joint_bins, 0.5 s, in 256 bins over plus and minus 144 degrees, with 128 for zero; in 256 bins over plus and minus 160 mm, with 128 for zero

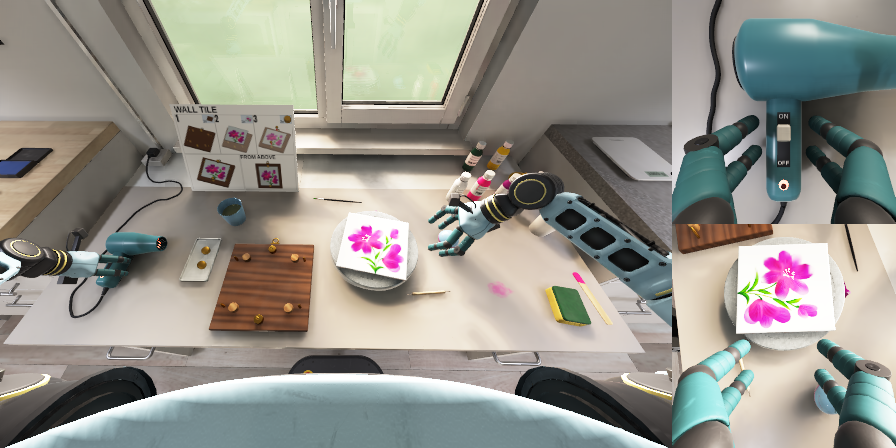R joints 19 70 -28 110 92 -72 39, 435 -268 155, 11 46 -88, 97 -24 -1, 69, tips 19 -43 131, 19 42 131, -19 43 131, -19 -43 131. L joints 19 78 -48 54 113 -44 48, 402 663 31, 34 0 -94, -1 -100 0, 50, tips 19 33 131, 19 -34 131, -19 -33 131, -19 33 131. Torso joints 724. Base. Head 0 55. Camera 125 1 653, 57 0 -82, 0 -100 0

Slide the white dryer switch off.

128 128 128 128 128 128 128 158 128 128 128 128 128 128 128 128 128 128 128 128 129 135 129 138 123 123 138 115 128 128 128 128 128 128 128 128 128 128 128 128 128 128 128 128 128 128
